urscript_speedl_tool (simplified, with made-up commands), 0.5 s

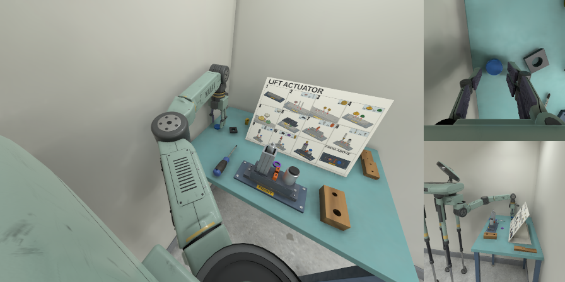R 30 442 629, 0 100 0, 85 0 -52, 52. Base. Camera 484, 0 68 73, 100 0 0

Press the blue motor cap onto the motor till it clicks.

speedl(in_tool([0.006, -0.002, 0.042, 0.00, 0.00, 0.02]), a=5)
rq_move(145)
set_base([0.000, 0.000, 0.000])
